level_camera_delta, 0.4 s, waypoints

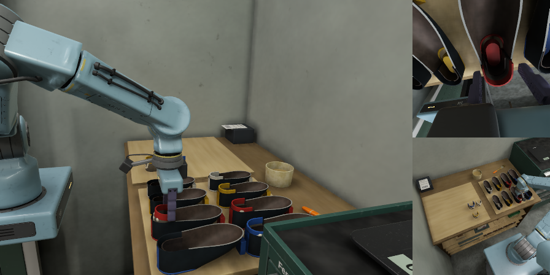R -81 327 591, -2 100 -2, 27 -1 -96, 60. Camera 416, 1 28 96, 100 -3 0

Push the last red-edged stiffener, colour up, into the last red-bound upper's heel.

R492486491500499500454
